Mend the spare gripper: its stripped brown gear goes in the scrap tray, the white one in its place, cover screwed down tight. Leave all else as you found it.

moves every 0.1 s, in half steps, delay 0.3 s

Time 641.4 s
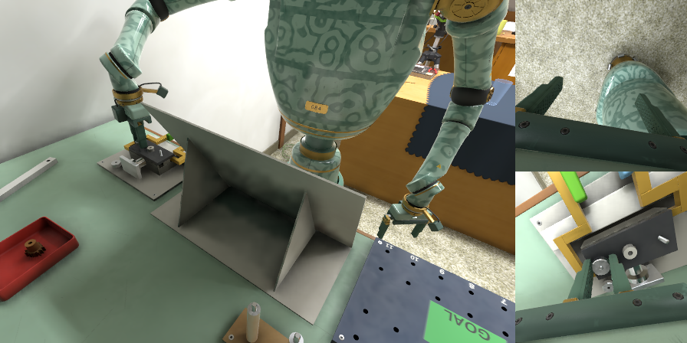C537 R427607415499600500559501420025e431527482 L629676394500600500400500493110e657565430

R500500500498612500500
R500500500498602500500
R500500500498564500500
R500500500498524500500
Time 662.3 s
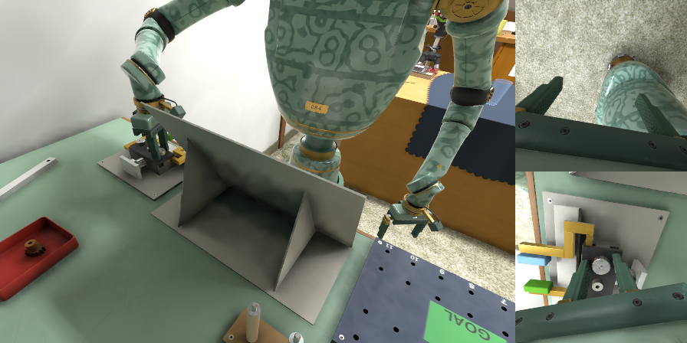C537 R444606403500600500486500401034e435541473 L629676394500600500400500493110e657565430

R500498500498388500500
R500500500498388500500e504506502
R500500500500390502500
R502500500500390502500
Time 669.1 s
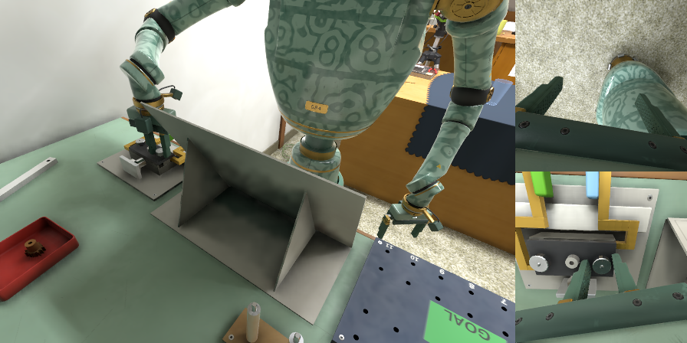C537 R444606403500600500599500486033e435541474 L629676394500600500400500493110e657565430

R500500500500390502500
R500500502500390502500
R500498500500390500500e504506500
R500500500500390500500
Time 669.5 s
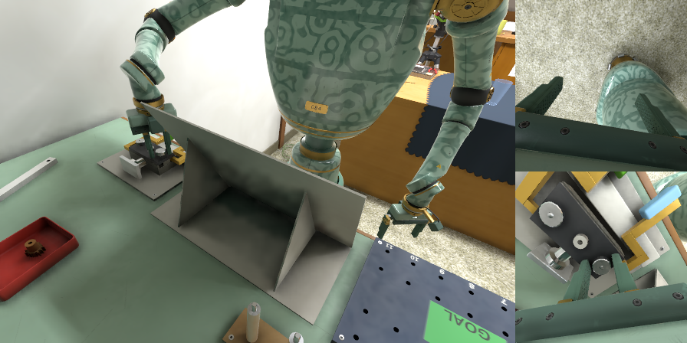C537 R444606403501600500583500556033e435541473 L630676394500600500400500493110e657565430

R502500500500390500500
R500498500500390502500
R500498500498388502500
R500500500498388500500
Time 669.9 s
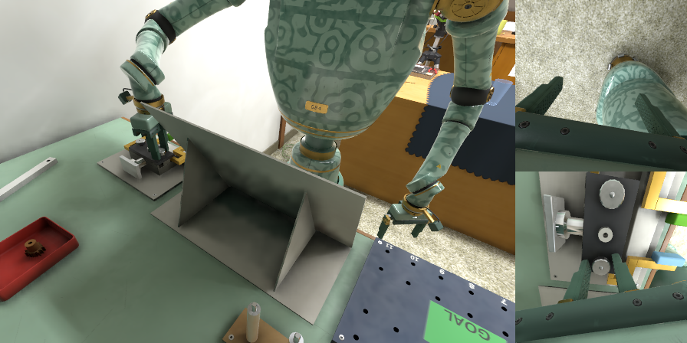C537 R444606403501600500515500599033e436542473 L629676394500600500400500493110e657565430

R500500500500390500500
R500500500500390500500
R500500500500390500500e502506502
R500498502500390500500
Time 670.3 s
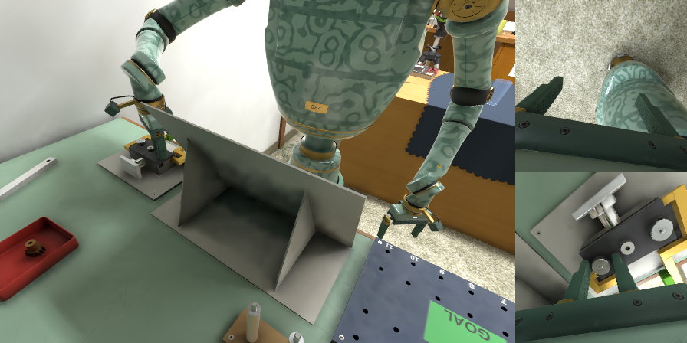C537 R444606403500600500437500577033e436541474 L629676394500600500400500493110e657565430

R500498500498388500500
R500498500498396500500
R500500500500436500500
R500500500500478500500
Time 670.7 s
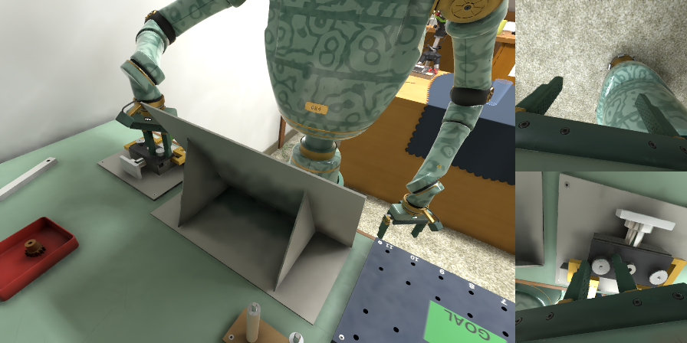C537 R444606402500600500400500495033e436542474 L629676394500600500400500493110e657565430

hold
hold
R500500500500546500467
R500500500500592500500
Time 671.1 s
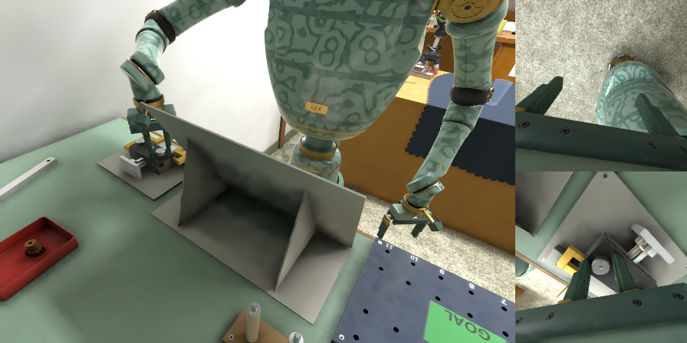C537 R444606402501600500406501466033e436542473 L630676394500600500400500493110e657565430

R498498500500610500500
R500498500502612500500
R500498500502612500500e504504500
R500500500500610500500
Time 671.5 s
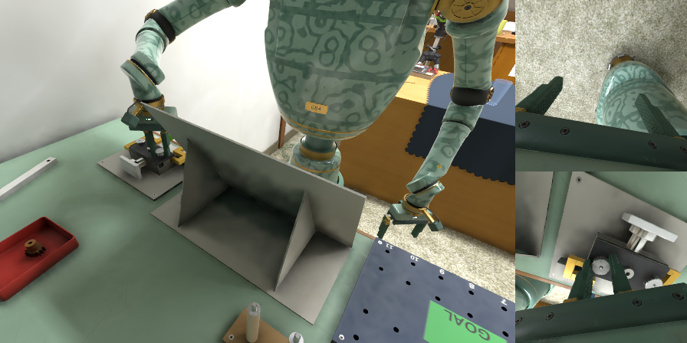C537 R444606403501600500400501510024e435541474 L630676394500600500400500493110e657565430

R500500500500610500500
R500500500500612500500
R500500500500610500500
R500500500500610500500
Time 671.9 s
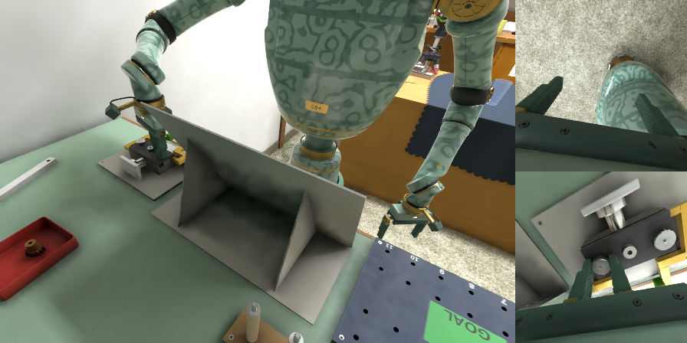C537 R444606403500600500440500580024e436542474 L629676394500600500400500493110e657565430

R500500500500612498500
R500500500500612498500
R500500500500610500500
R500500500500610500500e502506500
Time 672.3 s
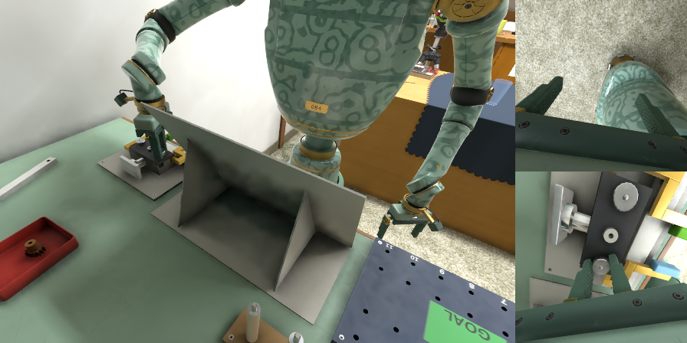C537 R444606402500600500530500596024e436541473 L629676394500600500400500493110e657565430

R500500500500612498500
R500500500500610498500
R500500500500610498500
R500500500502612498500
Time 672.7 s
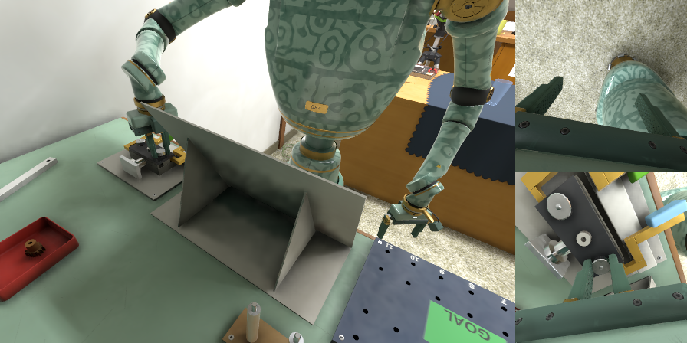C537 R444606402500600500586500551024e436541474 L630676394500600500400500493110e657565430

R500500500502612498500
R500500500500610498500
R500500500500610500500
R500500500500610500500e502504504
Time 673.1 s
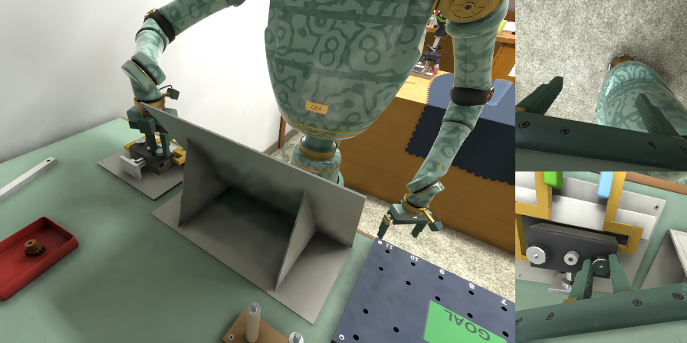C537 R444606402500600500592500461024e435541473 L630676394500600500400500493110e657565430

R500500500500612500500
R500500500500612500500
R500500500500610500500
R500500500500602500500
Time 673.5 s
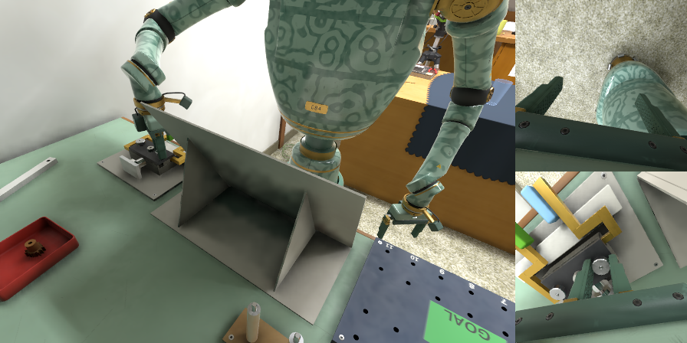C537 R444606403500600500543500410024e435541473 L629676394500600500400500493110e657565430

R500500500500564500500
R500500500500524500500
hold
hold
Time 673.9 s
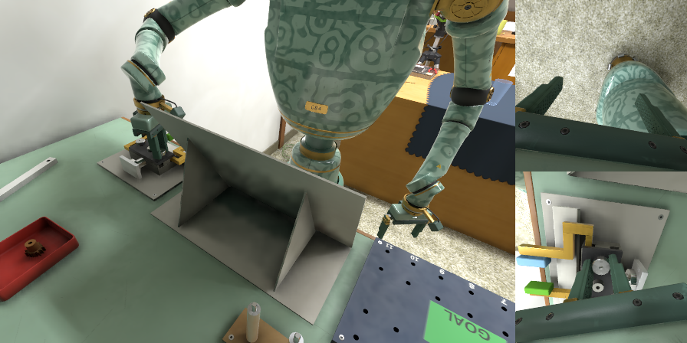C537 R444607403500600500468500405024e435541473 L630676394500600500400500493110e657565430

R500500500498452500510
R500500500498406500509
R500500500500390500500e504504502
R500498502500390500500
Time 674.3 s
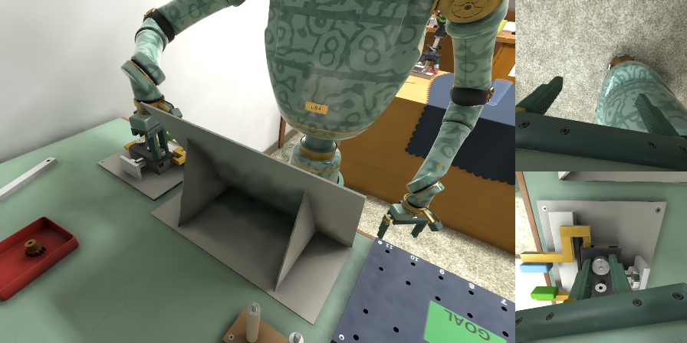C537 R444607403500600500468500405024e435541473 L630676394500600500400500493110e657565430

R500498502500390500500
R500500500500390502500
R500500500500390502500
R500500500500388500500
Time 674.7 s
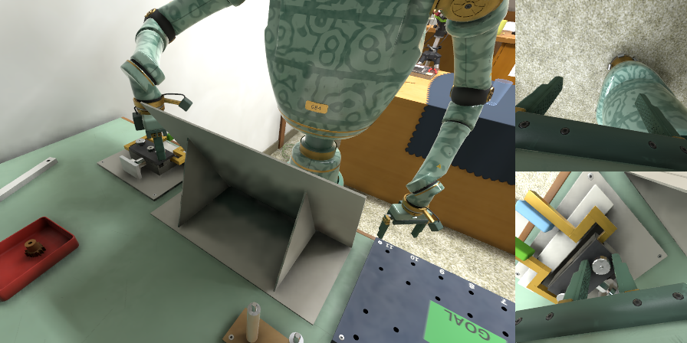C537 R444606403501600500547500412033e435541474 L629676394500600500400500493110e657565430

R500498500500388500500
R500498500500390500500e502506502
R500500500500390500500
R502500500500390502500
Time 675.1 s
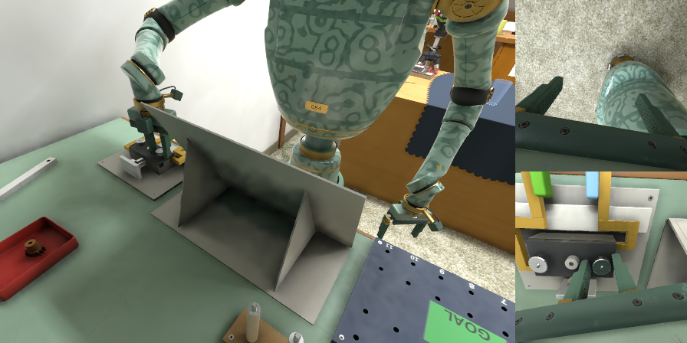C537 R444607403500600500597500476033e435541473 L629676394500600500400500493110e657565430

R500498500500390502500
R500500502500388500500
R500500502500388500500
R500500500500390500500
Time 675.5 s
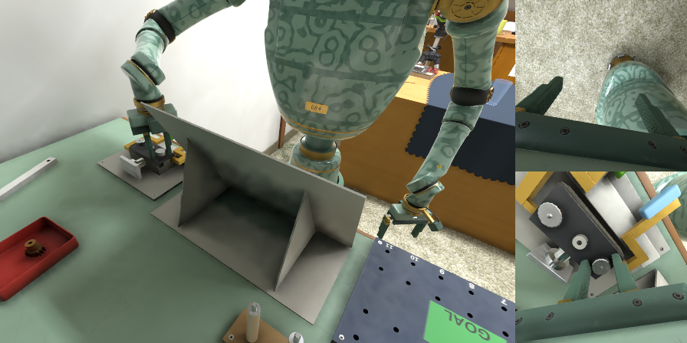C537 R444606403500600500577500564033e435541473 L630676394500600500400500493110e657565430

R500500500498390500500
R500500500498390500500e504506502
R500498500500390502500
R500498500500390502500
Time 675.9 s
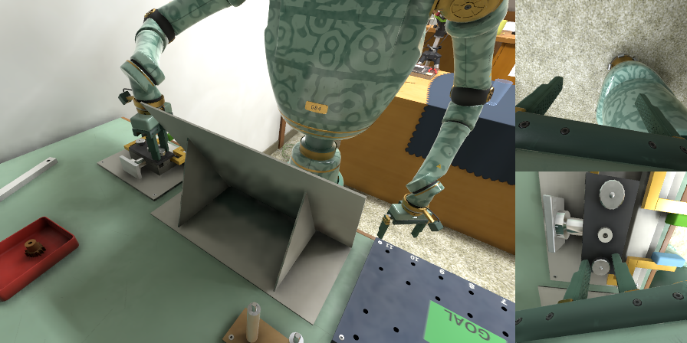C537 R444607403501600500504500600033e435541473 L630676394500600500400500493110e657565430

R500498500498388500500
R500500500498388500500
R500500500500390502500
R500500500500390502500
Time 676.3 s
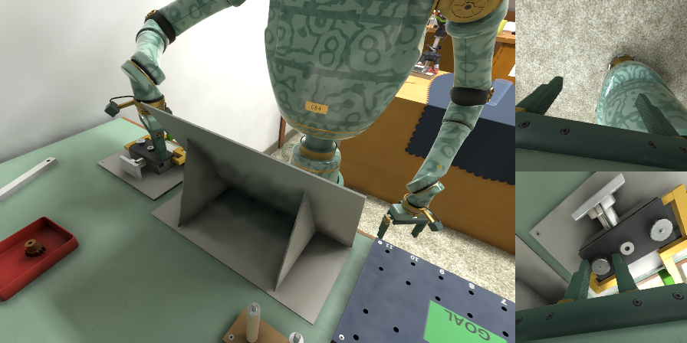C537 R444606403500600500429500570033e436541474 L629676394500600500400500493110e657565430

R500500500500390500500
R500500500500396500500e504504502
R500498500500436500500
R500498502500478500500
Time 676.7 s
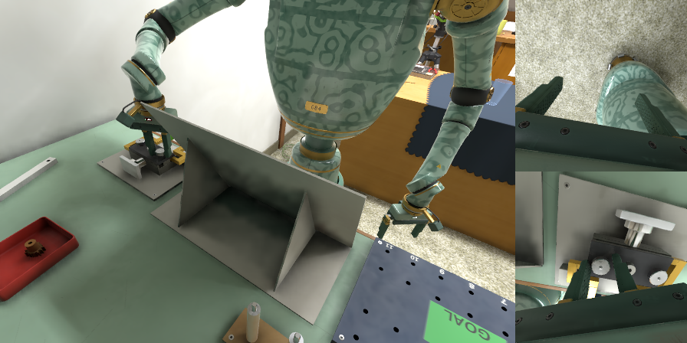C537 R444607403500600500400500505033e435541473 L629676394500600500400500493110e657565430

R500500500
R500500500500500500500
R500500500500508500467
R500500500500546500500
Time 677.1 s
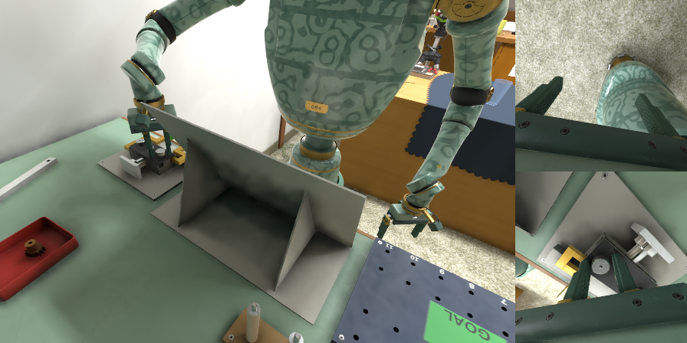C537 R444606403500600500406500466033e436542474 L629676394500600500400500493110e657565430

R500500500500588500500
R500500500500608500500
R500500500500610500500
R498500500500610500500
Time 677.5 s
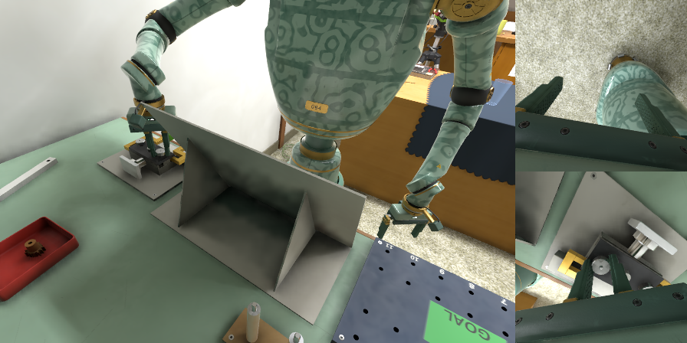C537 R444607403500600500401500489025e436542474 L629676394500600500400500493110e657565430

R498500500500612500500
R498500500500612498500e502504502
R498500500500610498500
R498500500500610500500
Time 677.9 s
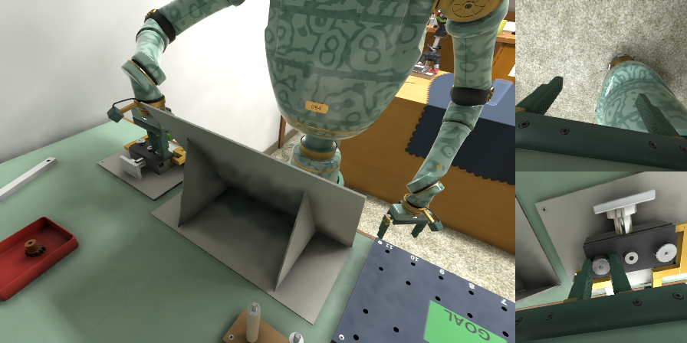C537 R444607403500600500425500566025e436541473 L630676394500600500400500493110e657565430

R498500500500612500500
R498500502500612500500
R498500502500610500500
R498500502500610500500
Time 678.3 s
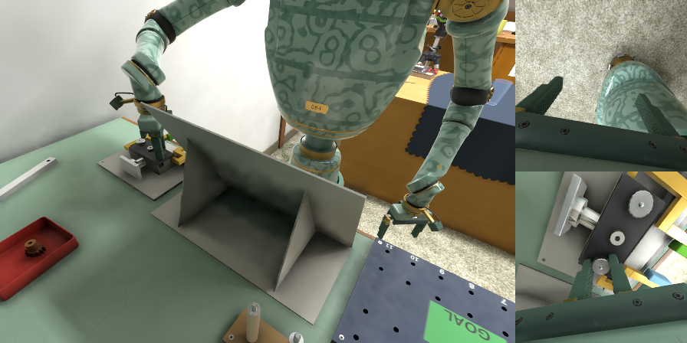C537 R444607402500600500499500600025e436542473 L630676394500600500400500493110e657565430

R498500502500610500500
R498500502500612498500e502504502
R498500502500612498500
R498500502500610500500
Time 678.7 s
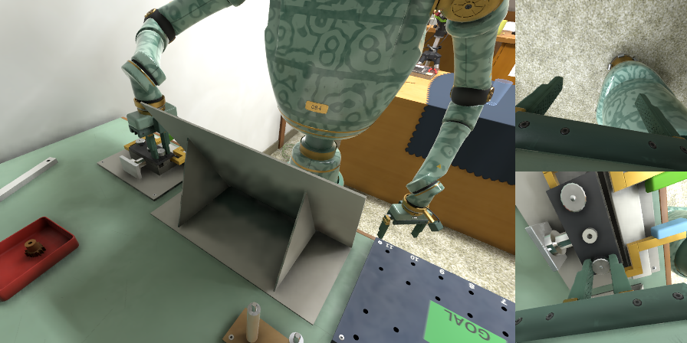C537 R444607402500600500573500568025e435541473 L630676394500600500400500493110e657565430

R500500502502610500500
R500500502502612498500
R500500502500610498500
R500500502500610498500
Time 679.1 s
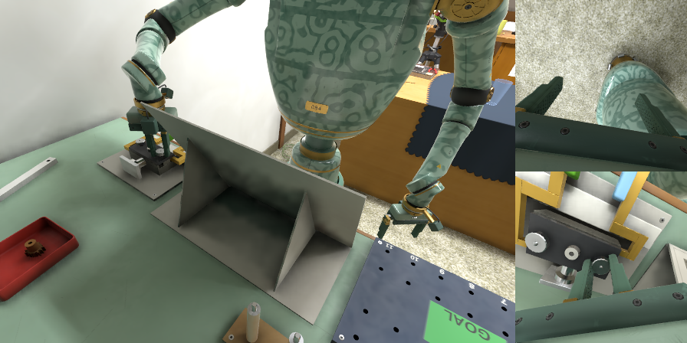C537 R444607402500600499600500492025e436541474 L630676394500600500400500493110e657565430

R500500502500612498500
R500500502500612498500e502504502
R500500502500610500500
R500500502500610500500
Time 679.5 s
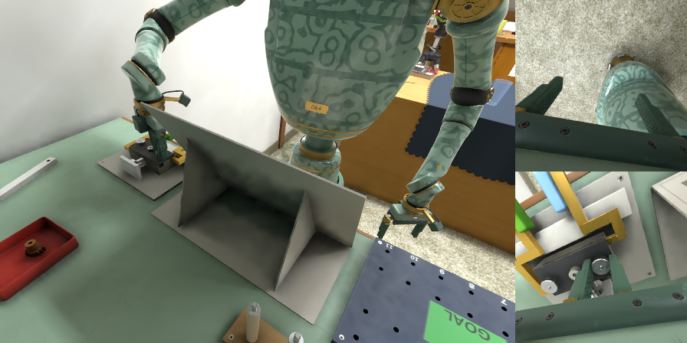C537 R444607402500600500561500421025e435541473 L630676394500600500400500493110e657565430

R500500502500602500500
R500500502500564500500
R500500500500524500500
hold
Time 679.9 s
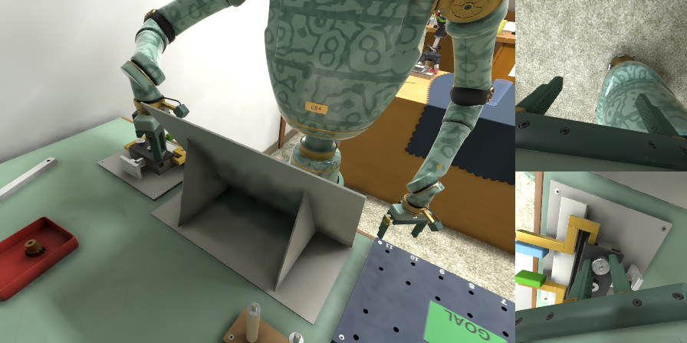C537 R444607403500600500474500403025e435541473 L630676394500600500400500493110e657565430

hold
R500500502500452500510
R500500502500406500509
R500500500498390500500
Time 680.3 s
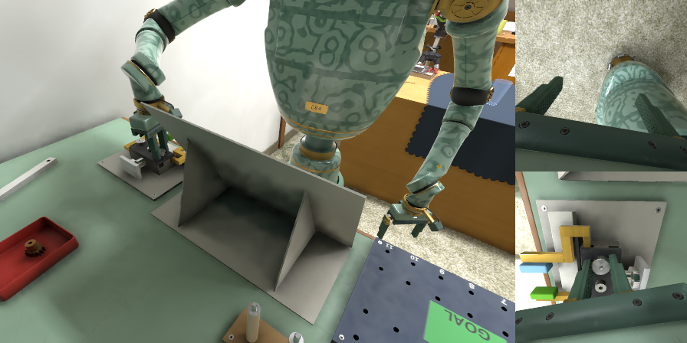C537 R444607403500600500464500407025e435541473 L630676394500600500400500493110e657565430

R502498500498390500500
R502498500500390500500e504506500
R500498500500390502500
R500500500500388502500
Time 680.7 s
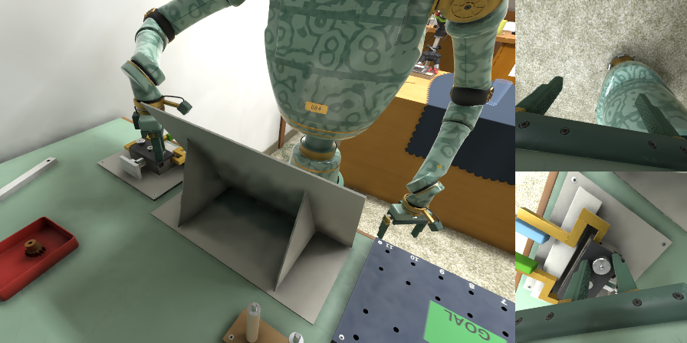C537 R444607403500600499528499404034e435541474 L629676394500600500400500493110e657565430

R500500500500388500500
R500500500500390500500
R500500500500390502500
R500498500500388502500
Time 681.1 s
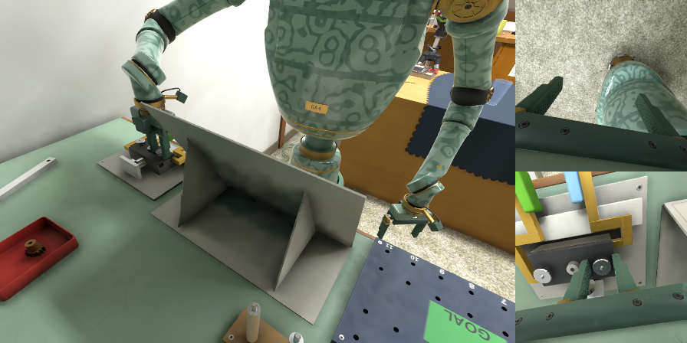C537 R444607403500600500590500456034e436541474 L629676394500600500400500493110e657565430

R502498500500388500500
R500500500500390500500e504506500
R500500500500390502500
R500500502500390502500
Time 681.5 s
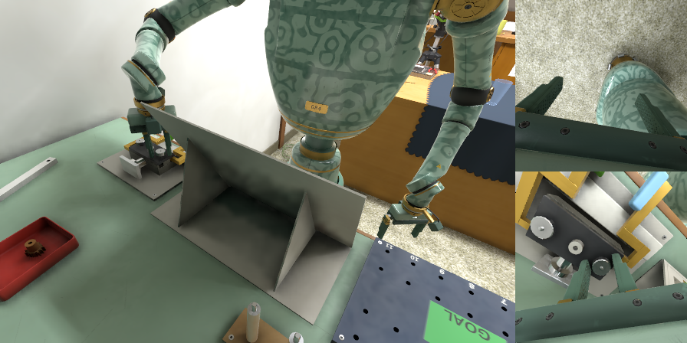C537 R444607403500600500593500538034e435541474 L629676394500600500400500493110e657565430

R500498502500390500500
R500498500500390500500
R500500500500390502500
R500500500500388502500
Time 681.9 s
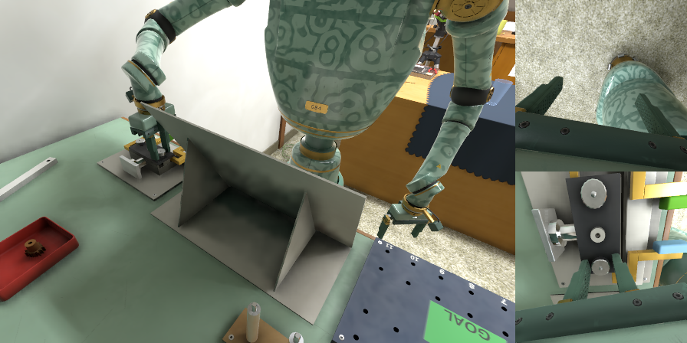C537 R444607403500600500525500597034e436541474 L629676394500600500400500493110e657565430

R500500500500388500500e502506502
R500500500500390500500
R500500500500390500500
R500498500498390500500
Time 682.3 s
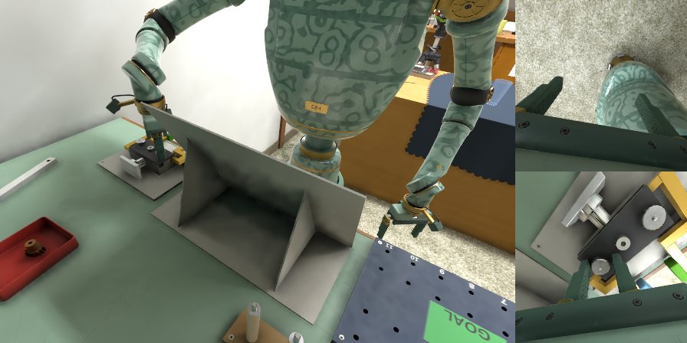C537 R444607403500600500445500583034e436542474 L629676394500600500400500493110e657565430

R500498500498390500500
R500498500500388502500
R500500500500396502500
R500500500500436500500
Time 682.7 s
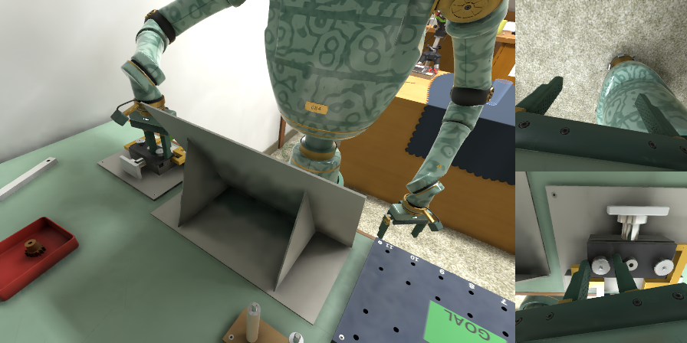C537 R444607403500600500403500526034e436542474 L630676394500600500400500493110e657565430

hold
R500500500500496500500
R502500500
R502500500500508500466
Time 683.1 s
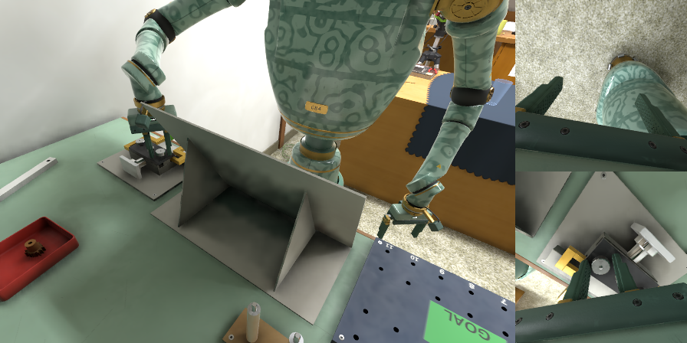C537 R444607403500600500406500467034e435541474 L630676394500600500400500493110e657565430

R500498502500544500500
R500498502500582498500e504504502
R500498500500602498500
R500498500500606500500
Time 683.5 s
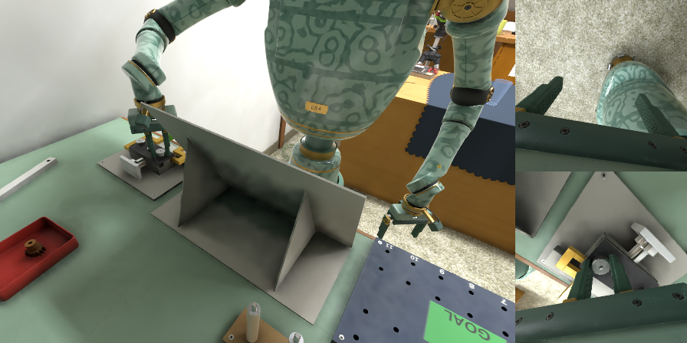C537 R444607403500600500404500472025e435541474 L629676394500600500400500493110e657565430

R500498500500604500500
R500498502500604500500
R500498502500604498500
R500498502500604498500
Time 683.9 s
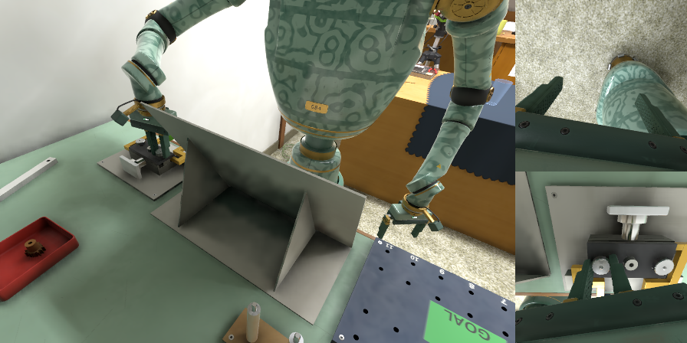C537 R444607403500600500415500553025e436542474 L629676394500600500400500493110e657565430

R500498502500604500500
R500498502500604500500
R500498502500604500500e502504502
R500498502500606500500
